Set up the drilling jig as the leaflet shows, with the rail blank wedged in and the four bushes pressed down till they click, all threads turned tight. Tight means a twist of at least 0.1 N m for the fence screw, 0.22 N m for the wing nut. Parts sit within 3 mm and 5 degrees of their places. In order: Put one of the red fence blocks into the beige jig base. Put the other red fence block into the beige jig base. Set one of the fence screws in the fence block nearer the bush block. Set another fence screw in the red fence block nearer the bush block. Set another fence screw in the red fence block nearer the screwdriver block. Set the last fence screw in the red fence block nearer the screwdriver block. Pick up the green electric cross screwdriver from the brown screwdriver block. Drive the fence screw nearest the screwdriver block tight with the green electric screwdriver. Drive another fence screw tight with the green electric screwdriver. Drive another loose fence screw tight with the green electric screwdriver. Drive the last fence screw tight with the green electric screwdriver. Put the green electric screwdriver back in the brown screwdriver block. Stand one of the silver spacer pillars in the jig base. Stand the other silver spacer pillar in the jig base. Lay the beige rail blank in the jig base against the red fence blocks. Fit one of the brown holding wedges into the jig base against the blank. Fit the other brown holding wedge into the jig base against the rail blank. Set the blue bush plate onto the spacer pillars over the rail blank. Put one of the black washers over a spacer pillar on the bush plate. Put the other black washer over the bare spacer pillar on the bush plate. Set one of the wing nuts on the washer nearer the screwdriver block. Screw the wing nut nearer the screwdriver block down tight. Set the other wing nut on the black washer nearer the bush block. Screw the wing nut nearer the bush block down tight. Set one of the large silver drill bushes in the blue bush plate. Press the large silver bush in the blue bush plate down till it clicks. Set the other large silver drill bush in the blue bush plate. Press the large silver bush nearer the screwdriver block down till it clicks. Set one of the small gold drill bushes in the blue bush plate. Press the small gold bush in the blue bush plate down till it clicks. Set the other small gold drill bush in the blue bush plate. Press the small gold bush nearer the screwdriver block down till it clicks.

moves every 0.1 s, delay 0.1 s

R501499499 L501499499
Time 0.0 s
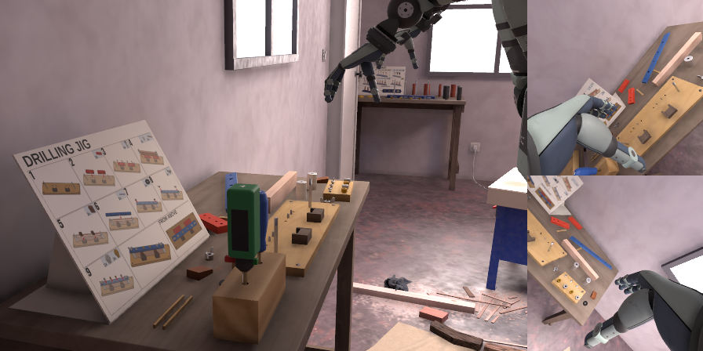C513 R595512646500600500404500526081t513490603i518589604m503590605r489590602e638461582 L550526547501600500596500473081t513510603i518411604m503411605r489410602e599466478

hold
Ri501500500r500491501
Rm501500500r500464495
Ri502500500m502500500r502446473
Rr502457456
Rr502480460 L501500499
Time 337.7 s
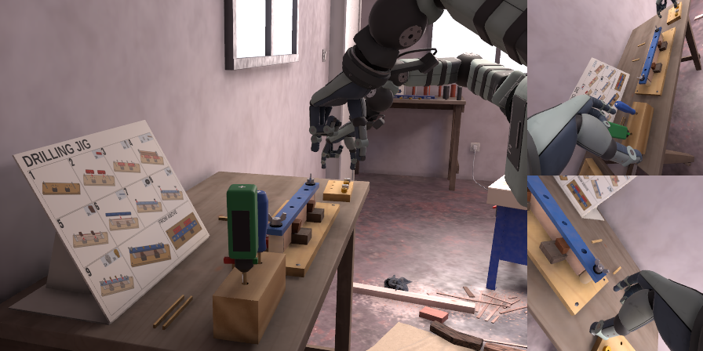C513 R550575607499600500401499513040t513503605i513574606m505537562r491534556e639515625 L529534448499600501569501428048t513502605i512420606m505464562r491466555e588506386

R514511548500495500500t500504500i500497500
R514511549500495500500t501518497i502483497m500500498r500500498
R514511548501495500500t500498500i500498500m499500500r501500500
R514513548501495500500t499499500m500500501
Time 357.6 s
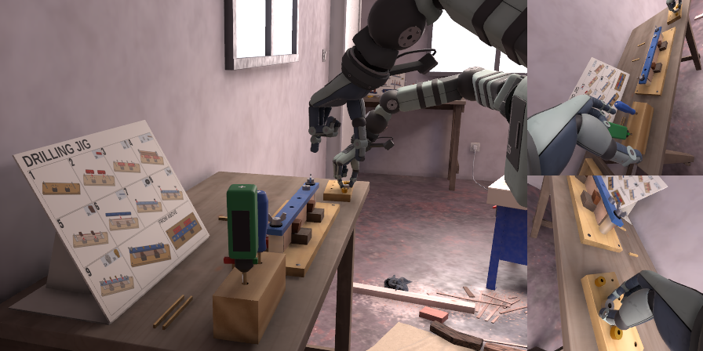C513 R560596638500600500405500468007t513523604i513550605m505537559r492534552e644523626 L529534448499600501569501428048t513502605i512420606m505464562r491466555e588506386

hold
Rm500500497r500500498
hold
hold
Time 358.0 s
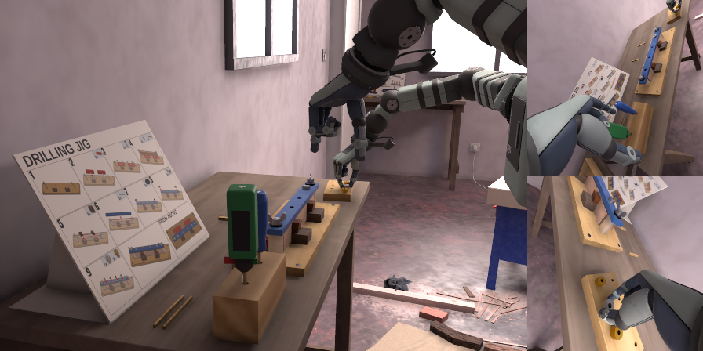C513 R560596638500600500405500468007t513523604i513550605m506537557r492534550e644523626 L529534448499600501569501428048t513502605i512420606m505464562r491466555e588506386

R500490498t501513497m500501498r500501498
R499478496
R495471486500499500500
R491470473500498500500
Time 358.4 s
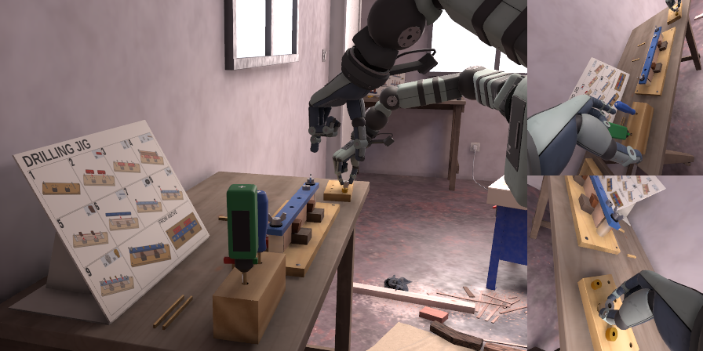C513 R560592637500600500405500468008t513523604i513550605m506538553r492534548e644522626 L529534449499600501569501428048t513502605i512420606m505464562r491466555e588506386

R486474462501497500500r500501500
R483479456
R481485453500498500500
R481488452499497500500e479491496
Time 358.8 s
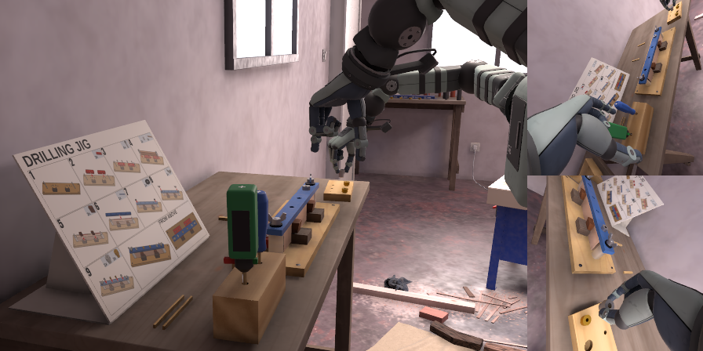C513 R554581623500600501406500465008t513523604i513550605m506538553r492535547e642518626 L529534448499600501569501428048t513502605i512420606m505464562r491466555e588506386

R481490451e477491495
R482492451500498500500e475492494
R481492451500497500500
R481494452
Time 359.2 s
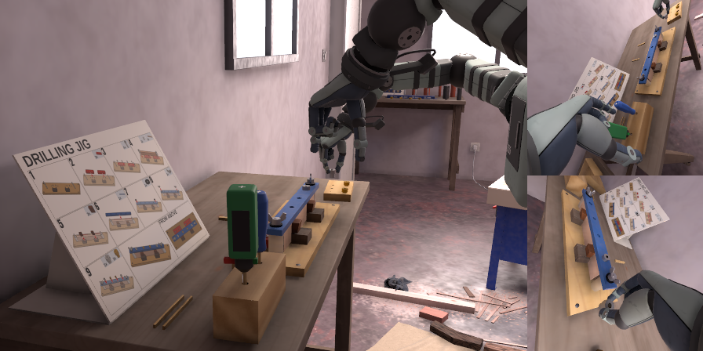C513 R545576602500600500407500462008t513523604i513550605m506538553r492536547e633514624 L529534448499600501569501428048t513502605i512420606m505464562r491466555e588506386

R481495451500498500500
R481496451500498501500
R481496451500497501500
R481497452
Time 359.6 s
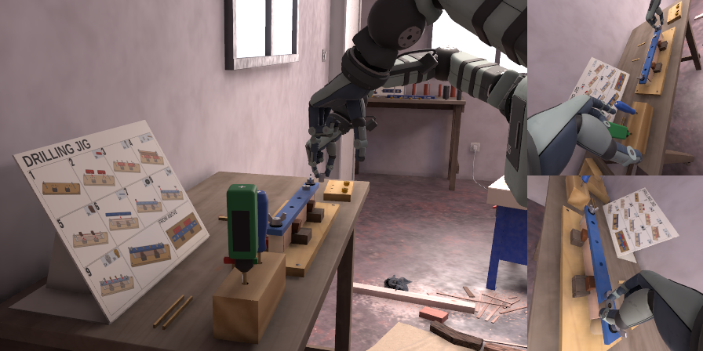C513 R536574581500600501409500459008t513523604i513550605m506538553r492536547e619509618 L529534448499600501569501428048t513502605i512420606m505464562r491466555e588506386

R481498452499498500500e464496476
R481498451499498500500e465498474
R481499452500498500500t502513496i502488496r500501499e465498470
R481500452500497501500e466498467
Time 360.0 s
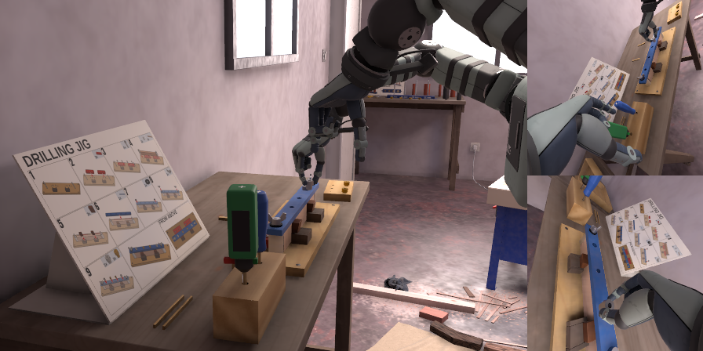C513 R528574563500600500410500456008t513523604i513550605m506538553r492536547e604506608 L529534448499600501569501428048t513502605i512420606m505464562r491466555e589506386

R482501452500497501500e468500465
R482502453500498500500e470502463
R483503456500498500500e474503463
R485504462e479505467
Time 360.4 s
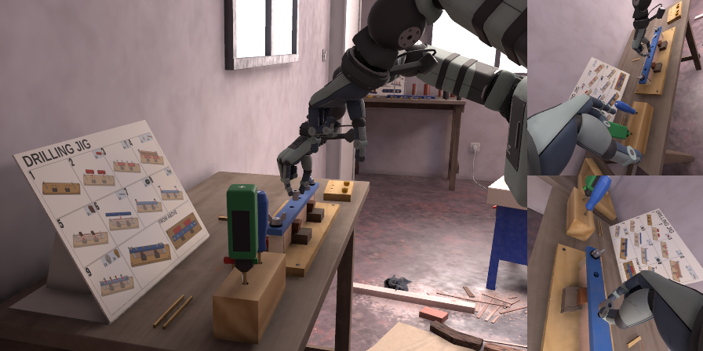C513 R519574541500600500412501453008t513524604i513550606m506538553r492536546e590506593 L529534448499600501569501428048t513502605i512420606m505464562r491466555e589506386

R490506473500499501500
R495507485
R499505494
hold
